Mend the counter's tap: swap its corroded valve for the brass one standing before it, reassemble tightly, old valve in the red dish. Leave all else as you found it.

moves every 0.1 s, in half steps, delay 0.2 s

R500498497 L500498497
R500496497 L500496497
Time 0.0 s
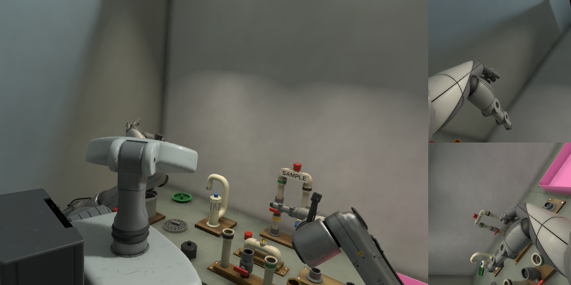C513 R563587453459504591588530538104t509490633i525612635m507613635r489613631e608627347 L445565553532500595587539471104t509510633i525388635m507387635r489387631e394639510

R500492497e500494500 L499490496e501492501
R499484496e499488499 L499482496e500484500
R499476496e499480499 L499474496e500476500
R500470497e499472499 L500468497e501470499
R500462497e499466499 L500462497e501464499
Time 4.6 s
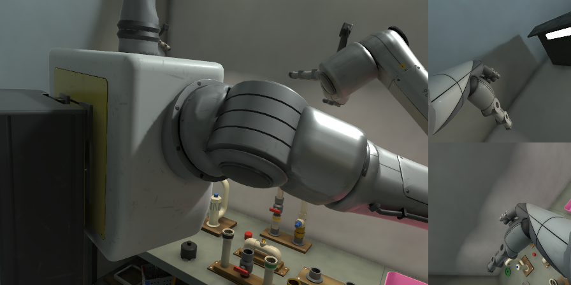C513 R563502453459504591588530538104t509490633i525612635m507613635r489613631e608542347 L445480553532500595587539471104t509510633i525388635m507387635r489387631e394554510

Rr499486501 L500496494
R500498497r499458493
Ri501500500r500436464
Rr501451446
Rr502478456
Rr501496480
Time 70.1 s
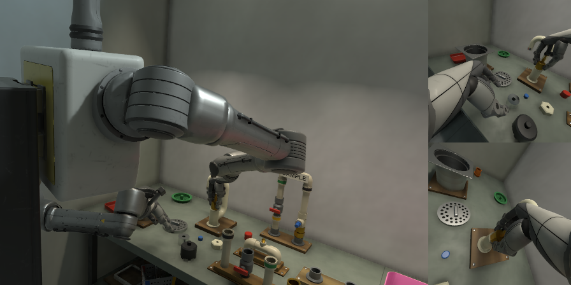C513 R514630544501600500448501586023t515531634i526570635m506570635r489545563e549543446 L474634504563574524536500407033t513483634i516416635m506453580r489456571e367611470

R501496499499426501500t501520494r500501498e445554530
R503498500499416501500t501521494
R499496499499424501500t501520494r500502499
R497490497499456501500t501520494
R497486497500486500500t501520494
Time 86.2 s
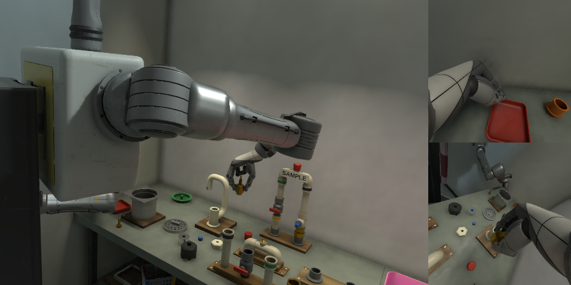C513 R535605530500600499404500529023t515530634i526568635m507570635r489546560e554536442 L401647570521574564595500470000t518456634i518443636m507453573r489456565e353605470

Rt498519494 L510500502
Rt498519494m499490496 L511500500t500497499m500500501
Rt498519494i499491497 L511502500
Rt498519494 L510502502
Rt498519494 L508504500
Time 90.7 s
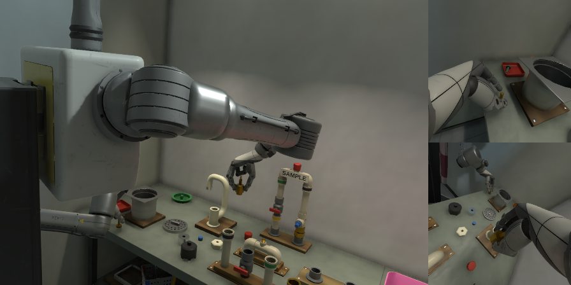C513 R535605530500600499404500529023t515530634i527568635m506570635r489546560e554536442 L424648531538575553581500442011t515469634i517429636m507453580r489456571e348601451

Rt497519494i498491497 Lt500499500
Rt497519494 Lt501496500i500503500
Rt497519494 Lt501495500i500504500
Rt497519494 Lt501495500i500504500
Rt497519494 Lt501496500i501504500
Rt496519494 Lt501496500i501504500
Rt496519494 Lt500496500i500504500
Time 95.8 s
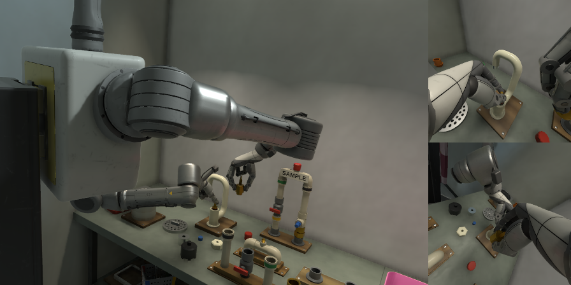C513 R535605530500600499404500529023t515530634i526568635m506570635r489546560e555536442 L513627544561576522534500406000t517458634i519439635m507452568r489454560e407611500

Rt495519494 L500508497t505485494
Rt495519494 L499508499t505485494
Rt495519494 L499508499t505485494
Rt495519494 L499508499t505485495
Rt495519493 L500506497t505485495
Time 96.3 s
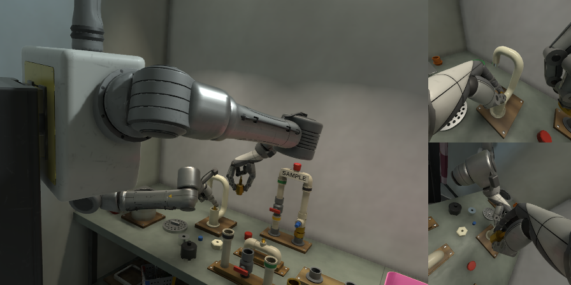C513 R535605530500600499404500529023t515530634i526568635m506570635r489546560e554536442 L513630544561576522534500406000t517458634i517439636m507452568r489453560e406612500

Rt495519493 Lt504485495
Rt495519494 Lt505484494
Rt494519494 Lt505484494
Rt494519494 L499500499t505484494
Rt494519494m500491496 Lt503490497i502511496
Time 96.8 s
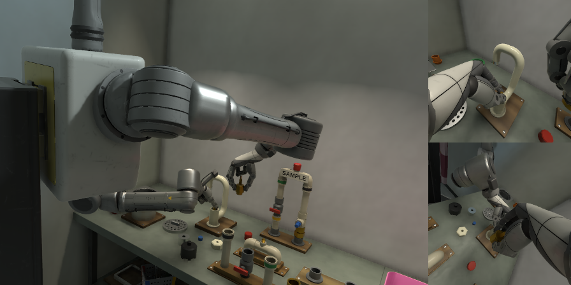C513 R535605530500600499404500529023t515530633i526568635m506570635r489546560e554536442 L513631544561576522534500406000t517458634i517439636m507452568r489453560e406612500

Rt494519494 Lt501498499i501503499
Rt494519494 Lt500501500i500499500
Rt494519494
Rt494519494m500491497 Li499499500
Rt494519494 Lt500501500i500499500
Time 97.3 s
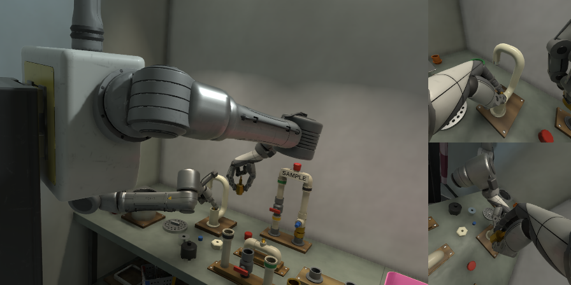C513 R535605530500600499404500529023t515530633i526568635m507570635r489546560e554536442 L513631544561576522534500406000t517460634i517437636m507452568r489453560e406612500

Rt494519494 Lt499504500i499496500
Rt494519494 Lt499509500i499492500m500500502r500502504
Rt494519494 L497492497t498511500i499490500m500501508r500501506
Rt494519494 L489480494t498511500i499490500m500500506r500501506e494498508
Rt494519494 L475468488t498511500i500490500m500500503r500501506
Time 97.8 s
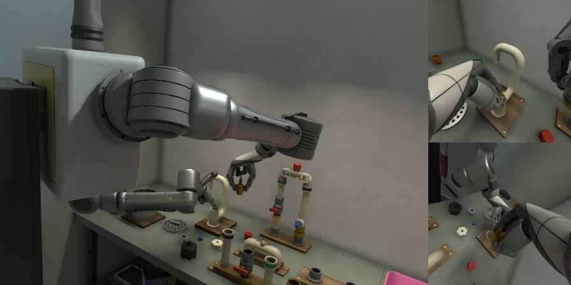C513 R535605530500600499404500529023t515530633i526568635m507570635r489546560e554536442 L513631544561576522534500406011t516468634i516429636m507452571r489455564e406612500

Rt494519494 L458464479500498500500t498511500i500490500m500500502
R492500500t494519494 L444472467500496500500i500492500r500501503
R473514512t494519494 L430494456500492500500t499505500m499501505e453510468
R453528526t494519494 L419512447500488500500e443510457
R438536536t494519494 L414520444500486503500m500500503e439508447
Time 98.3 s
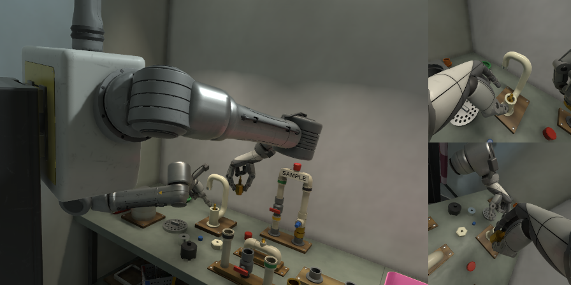C513 R533606531500600499404500529023t515530633i526568635m507570635r489546560e553537443 L501624537561576524537500407031t513482634i516416636m507453577r489456571e397613495

R434540541t494519494 L412522442500486503500e436502444
R435540539t494519494 L414522441499486501500e435498443
R444538531t494519494 L415522440499486501500e435496443
R463534519t494519494 L414522441500486503500e434492444
R483528508t494519494 L421520445500486503500e439488450
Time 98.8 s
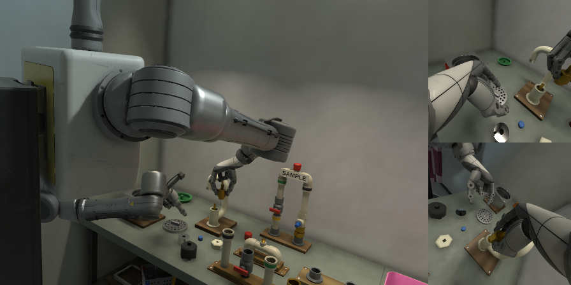C513 R515619543500600499404500528023t515530633i526568635m507570635r489546560e539543455 L475631521556577532550500413033t513483634i516415636m507453580r489456571e378614480

R493514501t494519494 L438518454499490501500
Rt494519494 L454512466500492500500
Rt494519494 L476506481
Rt494519494
Rt494519494
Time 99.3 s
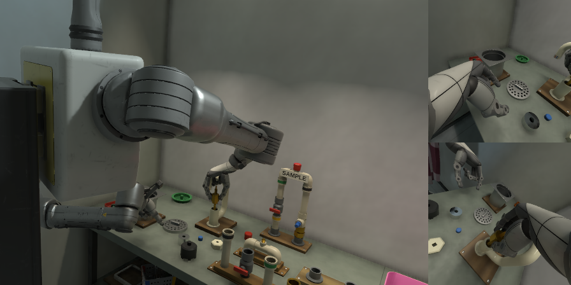C513 R514622544500600499404500529023t515530633i526568635m507570635r489546560e536545457 L462634513553577535556500417033t513483634i516415636m507453580r489456571e365610470

Rt494519494m500490496
Rt494519494
Rt494519494
Rt494519494 L499496496
Rt494519494
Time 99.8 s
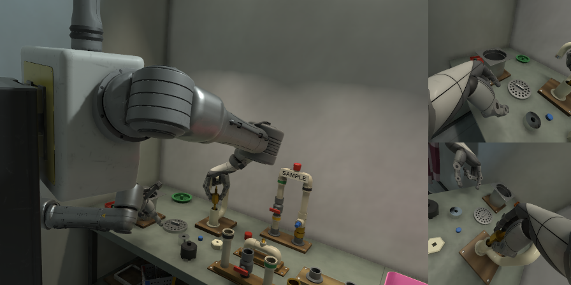C513 R514622544500600499404500529023t515530633i526568635m508570635r489546560e536545457 L462634513553577535556500417033t513483634i516415636m507453580r489456571e365610470

Rt494519494
Rt494519494
Rt494519494
Rt494519494
R500498497t494519494
R501498499t494519494
R501502499t494519494
R500504497t494519494
R500506497t494519494
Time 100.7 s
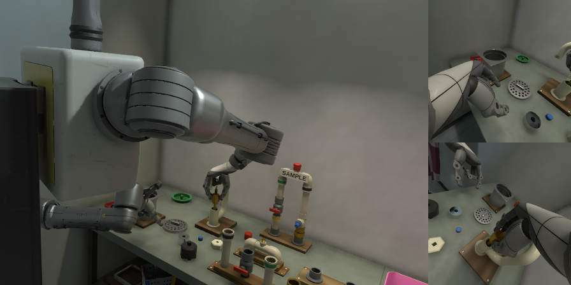C513 R514622544500600499404500529023t515530633i526568635m508570635r489546560e535546458 L462634512553577535556500417033t513483634i516415636m507453580r489456571e365610470

R500508497t494519494m499490496
R497508497t494519494
R497508497t495519494
R499506496t495519494
R502506496t495519494
